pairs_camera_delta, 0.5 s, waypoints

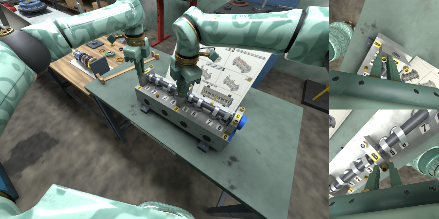R 63 -66 488, 0 61 79, 44 71 -55, 22. L -102 -162 564, 0 62 79, 33 -74 58, 12. Base. Head 12 52. Camera 532, 0 -61 -79

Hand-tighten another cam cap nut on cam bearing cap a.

R: position x=+0 y=+1 z=+0 rotation rx=+0.4 ry=-37.7 rz=-48.6 | L: position x=-1 y=+1 z=+0 rotation rx=-0.1 ry=+38.0 rz=+48.9 grip=-12 | base forward=+0 left=+0 turn_left=+0.0 | head pan=-0.2 tilt=+0.0
